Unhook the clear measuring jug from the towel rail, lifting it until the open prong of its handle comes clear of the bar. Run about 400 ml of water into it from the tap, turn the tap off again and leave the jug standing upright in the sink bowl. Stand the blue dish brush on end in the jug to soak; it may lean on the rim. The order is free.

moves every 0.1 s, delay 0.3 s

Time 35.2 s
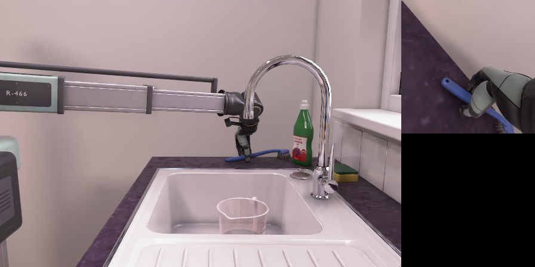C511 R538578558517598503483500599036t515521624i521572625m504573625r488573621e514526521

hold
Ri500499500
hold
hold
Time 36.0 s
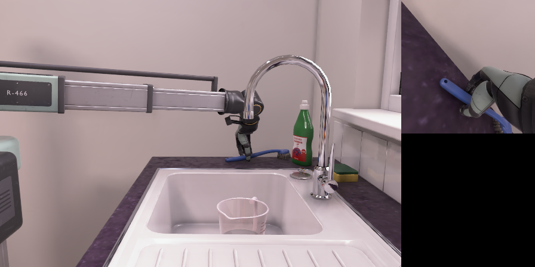C511 R539577558517598503483500599037t515521624i521573626m504573625r488573621e514524522

Rt500504500i500495500m500495500r500495500
Rt500504500i500494500m500495500r500495500
Rt499500500i500499500m500495500r500495500
Ri500501500m500495500r500495500
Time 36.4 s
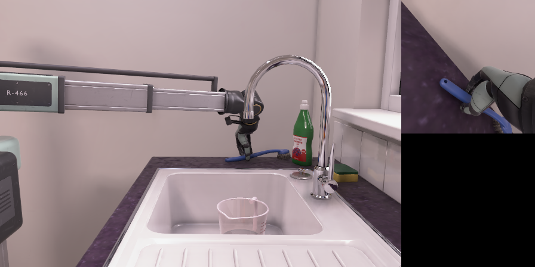C511 R539577558517598503483500599026t515527624i521566626m504568625r488568621e514524522

Rt500509498i500494498m500498499r500495500
Rt502526491i499485495m500496497r500498499
Rt504539483i499478492m500492496r500495498
Rt505541481i499477491m500490496r501494498
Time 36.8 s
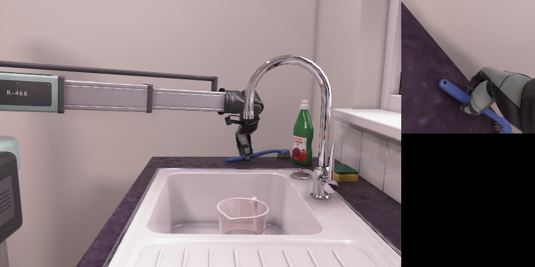C511 R539577558517598503483500599023t515526625i521564626m504563626r487562622e514524522

Rt504539482i499476490r501494498
hold
hold
hold
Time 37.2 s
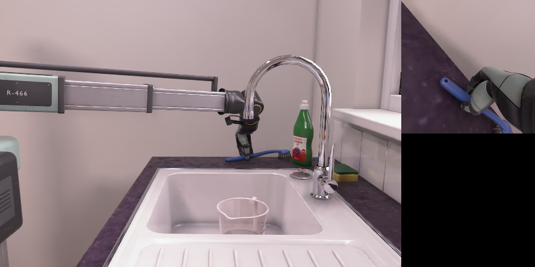C511 R539577558517598503483500599018t516530624i522563626m504563625r487561622e514524522

R499490501
R499480501
R499466501
R499457500
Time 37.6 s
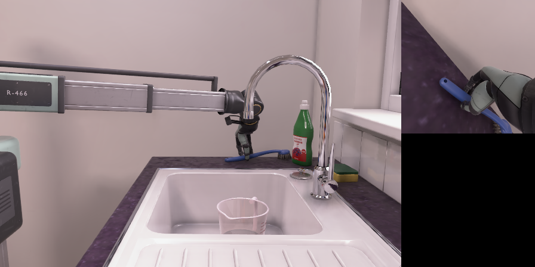C511 R539577558517598503483500599018t516529624i524563626m504562625r488561622e514524522

R499453500
R499456501
R499470501
hold
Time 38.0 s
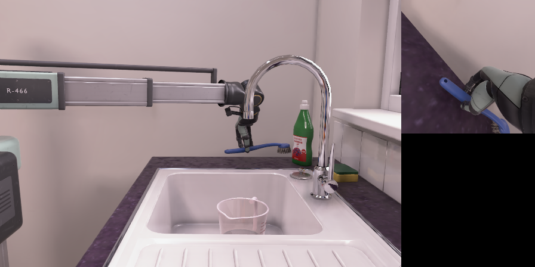C511 R539568558517598503483500599018t516529624i524563625m504562625r488561622e514516522

hold
hold
hold
hold
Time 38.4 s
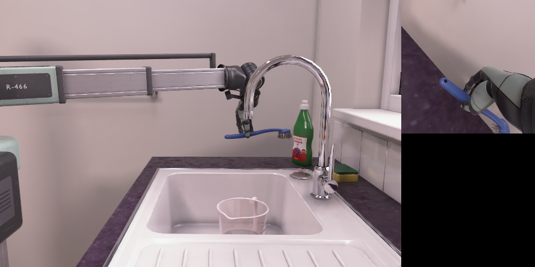C511 R539556558517598503483500599018t516529624i524563625m504562625r488561622e514506522

Rt503539481i496475489
hold
hold
R487498488500503502500
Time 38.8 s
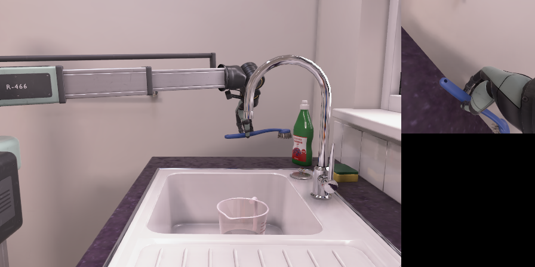C511 R539556558517598503483500599018t516529624i524563625m504562625r488561622e514506522

R474496475501506505500
R462495462502510508500
R457494457502511510500t502538482m502491496
R455495455502512511500
